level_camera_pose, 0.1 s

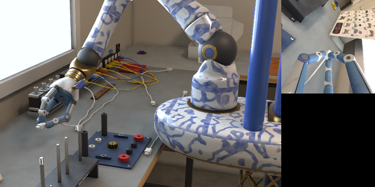R -261 430 1075, -42 55 -72, -88 -42 20, 11, tips 0 -15 146, 8 4 143, -13 9 146. Base. Camera 527, 1 31 95, 100 -2 0
R435607519458555428412458520011t500500500i500500500m500500500 B500500500

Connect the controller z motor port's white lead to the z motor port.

R433602522445553435417457536000t500505498m505495497
